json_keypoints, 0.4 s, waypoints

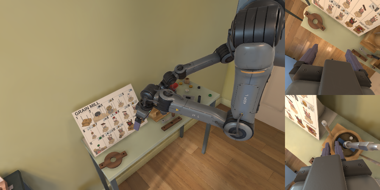R 540 -37 135, 47 24 -85, 45 -89 0, 19. L 436 270 250, 32 2 -95, 6 -100 0, 94. Base. Camera 24 796 908, 48 -65 -59, -84 -53 -9
{"right": {"points": [483.4, -65.8, 237.2, 531.6, -19.7, 135.5, 549.0, -54.4, 135.5]}, "left": {"points": [397.6, 268.3, 363.5, 439.2, 213.5, 249.9, 432.0, 327.0, 249.5]}, "base": [0.0, 0.0, 0.000]}

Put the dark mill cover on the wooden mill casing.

{"right": {"points": [446.9, -108.8, 276.0, 493.9, -68.8, 171.3, 507.7, -105.1, 170.8]}, "left": {"points": [397.4, 268.2, 363.5, 439.1, 213.4, 249.9, 431.9, 326.9, 249.5]}, "base": [0.0, -0.1, 0.000]}
